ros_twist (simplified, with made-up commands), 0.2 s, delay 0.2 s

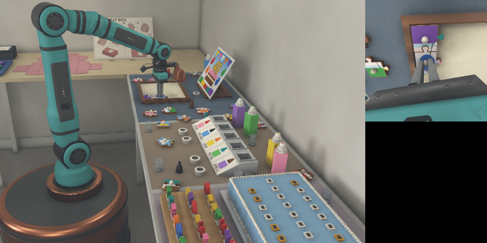R 546 18 40, 0 0 -100, 22 98 0, 12. Base. Camera -400 -1533 710, 52 74 -41, 82 -57 2

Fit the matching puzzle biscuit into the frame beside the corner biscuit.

twist: {linear: {x: 0.000, y: 0.000, z: 0.000}, angular: {x: 0.00, y: 0.00, z: 0.00}}
gripper: {position: 0.030}
cmd_vel: {linear: {x: 0.000, y: 0.000}, angular: {z: 0.00}}
